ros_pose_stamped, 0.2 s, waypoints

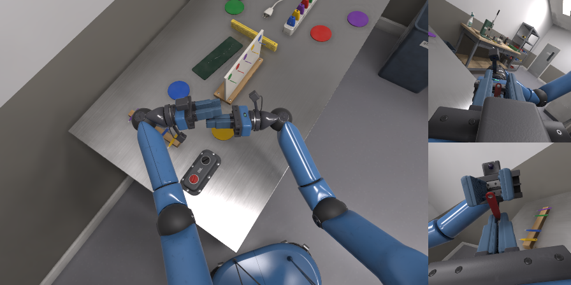R 659 61 178, 24 97 9, 92 -20 -33, 6. L 672 32 232, -18 -98 9, -92 20 34, 25. Base. Camera 295 127 934, 36 -7 -93, -30 -95 -4
right_pose: {position: {x: 0.6588, y: 0.0612, z: 0.1784}, orientation: {x: -0.593, y: -0.320, z: -0.498, w: 0.545}}
right_gripper: {position: 0.0064}
left_pose: {position: {x: 0.6716, y: 0.0321, z: 0.2320}, orientation: {x: 0.515, y: -0.435, z: 0.369, w: 0.639}}
left_gripper: {position: 0.0247}
base: {forward: 0.0000, left: 0.0000, turn_left: 0.000}

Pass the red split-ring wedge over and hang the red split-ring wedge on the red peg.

right_pose: {position: {x: 0.6587, y: 0.0613, z: 0.1785}, orientation: {x: -0.593, y: -0.320, z: -0.499, w: 0.545}}
right_gripper: {position: 0.0000}
left_pose: {position: {x: 0.6717, y: 0.0321, z: 0.2321}, orientation: {x: 0.515, y: -0.436, z: 0.368, w: 0.640}}
left_gripper: {position: 0.0282}
base: {forward: 0.0001, left: 0.0001, turn_left: 0.000}
